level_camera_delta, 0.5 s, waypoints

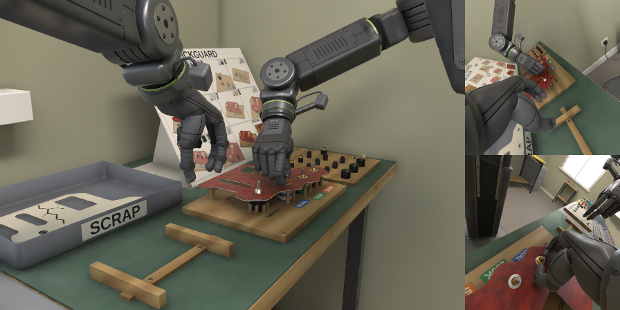R 93 244 698, 14 99 -7, -35 -2 -94, 6, tips 14 26 90, 15 53 91, 6 36 61, -8 34 54, -18 33 49. L -38 165 532, 0 100 0, -52 0 -85, 40, tips 13 -13 104, 20 -66 105, 6 -65 105, -8 -34 56, -18 -33 50. Base. Camera 273, 0 26 96, 100 -1 0

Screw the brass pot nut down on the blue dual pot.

R499498498499491500494t502510496i501491497m500500498r500500499l500500499 L499500499500500500499t500500500i500501500m500499500r499500500l500500500 B500500500
